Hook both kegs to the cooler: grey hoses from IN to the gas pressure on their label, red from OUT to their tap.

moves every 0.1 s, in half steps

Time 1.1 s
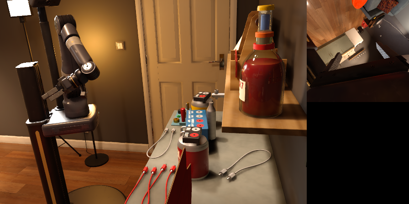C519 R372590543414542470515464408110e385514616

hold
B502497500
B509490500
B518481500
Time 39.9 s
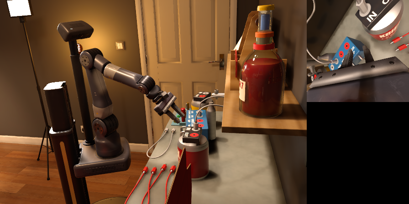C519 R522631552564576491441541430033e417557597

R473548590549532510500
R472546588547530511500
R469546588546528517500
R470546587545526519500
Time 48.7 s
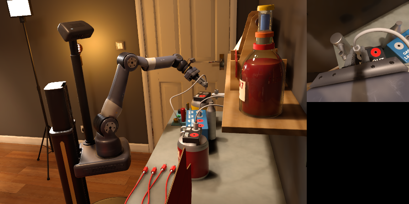C519 R568619644570561463452500412019e459568619

R497526495
R498522497
R498518497
R499516498
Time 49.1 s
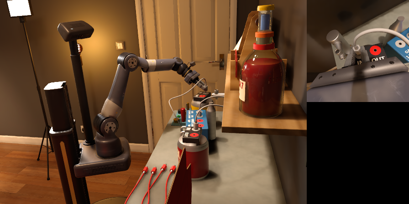C519 R568624644569561462452500412019e459569619

R499518498
R499522498
R498518497
hold
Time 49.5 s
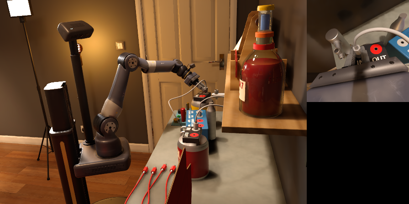C519 R568626644570560462453500412019e460569619

hold
R499516496
R499524496
R499532496
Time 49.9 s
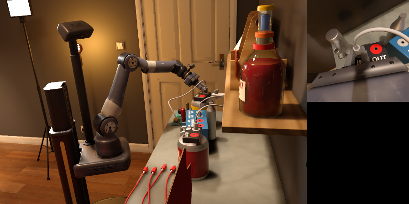C519 R568627644571559462453501412019e460569619

R499538496
R501544494
R502546496
R501544494
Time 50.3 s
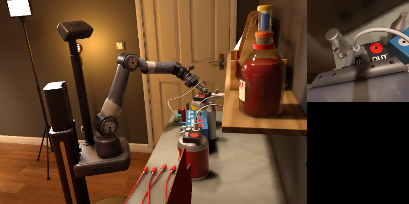C519 R568628644572558462453501412019e460569620

R501540494
hold
hold
R501528494
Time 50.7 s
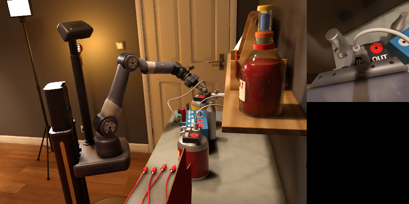C519 R568628644572558462453501412019e460569620

R501516494
R501506494
R501500494
R501498494
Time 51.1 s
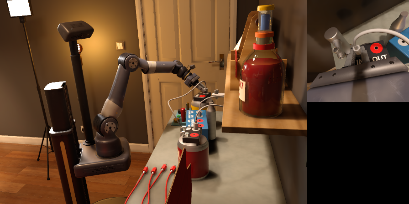C519 R568628644570561462453500412019e460569620

hold
hold
hold
hold
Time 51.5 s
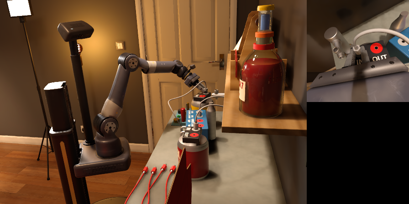C519 R568628645570561462453500412019e460569620

R499498498500500500500
hold
hold
hold
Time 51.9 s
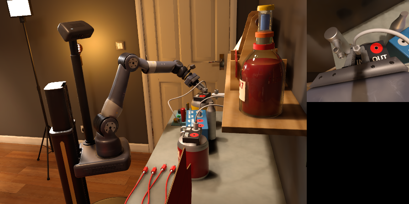C519 R568628645570561462453500412019e460569620

R499498496500500500514
hold
hold
hold
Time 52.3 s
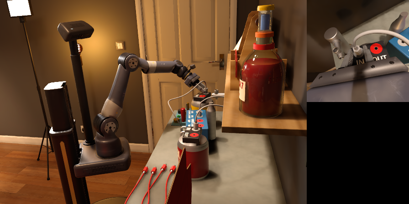C519 R568628644570561462453500412033e460569620

R496498501
R491490501
R479480505503502500500
R462468512504502502500
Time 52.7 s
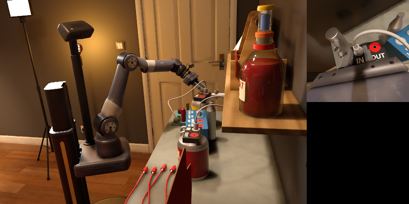C519 R565625645569562462452500412033e459568619

R450468516512498504500
R443490503530494508500
R442510490544494513500
R438524485548498520500
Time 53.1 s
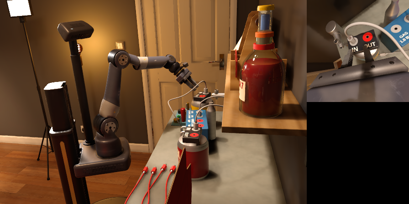C519 R553624646565573481454518413033e448562612

R433528488549502524500
R425528491547510528500
R419526496540518533500
R412526500532522539500
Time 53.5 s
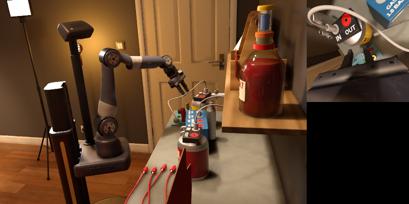C519 R536630645546589502440533427033e439559603

R409526503523522543500
R406524505512522548500
R413522508503518547500
R424518507497514544500
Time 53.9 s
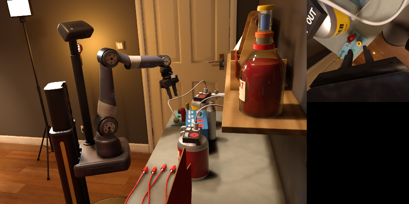C519 R517635646515599504422515439033e436558602

R440514505494510536500
R461510503494506523500
R478504500496504512500
R492502499497502507500
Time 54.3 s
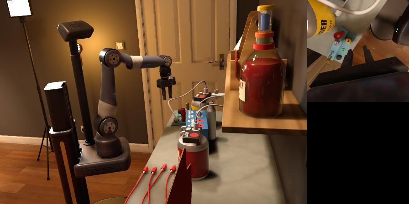C519 R510637647500600500418500442033e439559603

hold
hold
R499498498
hold
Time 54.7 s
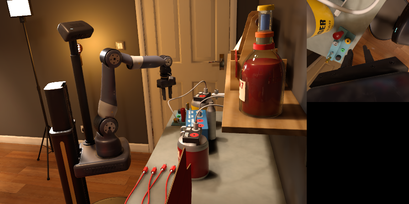C519 R509637647499600500418499442033e440559604

hold
hold
R500504497500502497504
R501508494501508494500
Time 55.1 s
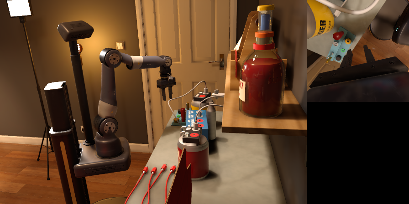C519 R510638647501600500417501444037e439559604

R503516493500516490500
R505524489500524486500
R505532487500530483500
R507536485501534480500
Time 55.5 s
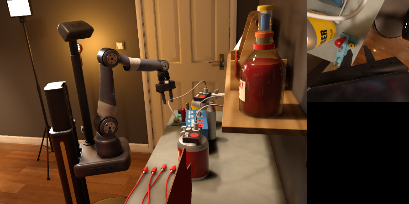C519 R511644645512599499409510461037e437558602

R507540485502536479500
R507540485504536478500
R507538485506536477500
R509538484508534477500
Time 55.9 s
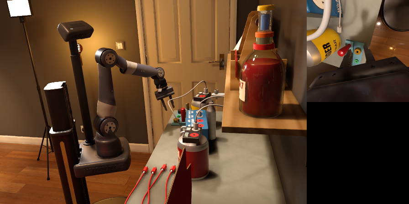C519 R512653642528596496405527487037e434558601

R512540482508534477500
R518540480508536477500
R530538477508534480500
R541536471506532484500
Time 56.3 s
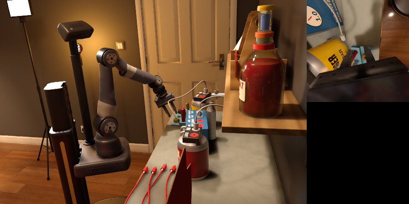C519 R518661637541591493410542513037e436558603

R553530470505526489500
R558522471501518494500
R557514473499510496500
R550510477500506497500
